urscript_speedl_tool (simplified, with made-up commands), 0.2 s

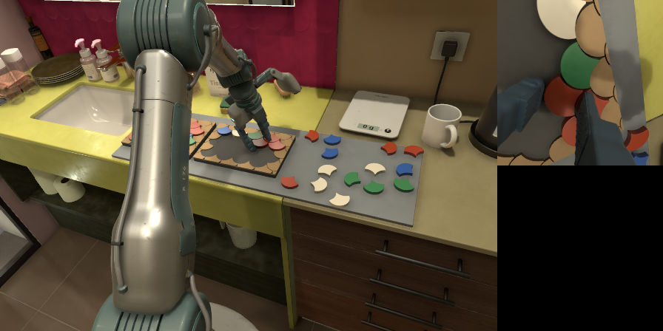R -29 636 826, 23 96 14, 82 -27 51, 40. Base. Camera 1500, -8 67 74, 99 12 0

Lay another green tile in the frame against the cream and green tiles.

speedl(in_tool([-0.001, 0.014, -0.045, 0.00, -0.01, 0.02]), a=5)
rq_move(141)
set_base([0.000, 0.000, 0.00])
